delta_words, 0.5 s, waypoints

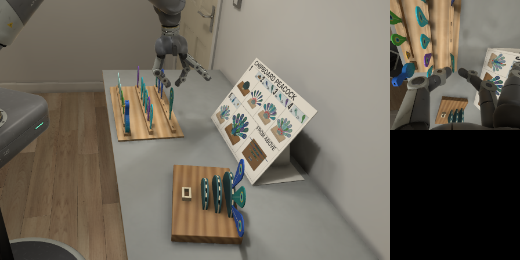R -25 510 1136, 12 99 3, 96 -12 26, 14, tips 0 -20 176, 30 125 157, 0 17 178, -30 124 157. Base. Camera 694, 6 53 85, 99 -11 0

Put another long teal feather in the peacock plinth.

R right 1 down 27 tipaway 0 close 9t500504500i500500500m500495500r500500500 B500500500
